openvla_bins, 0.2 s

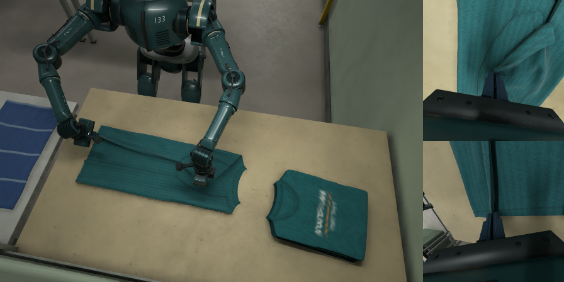R -515 -24 1258, 8 10 99, -19 98 -8, 3. L -33 161 1138, -1 52 86, 21 -84 51, 3. Base. Camera 1934, 1 -48 -88

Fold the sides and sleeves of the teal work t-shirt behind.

128 131 131 135 128 128 1 127 137 139 127 129 128 13 128 128 128
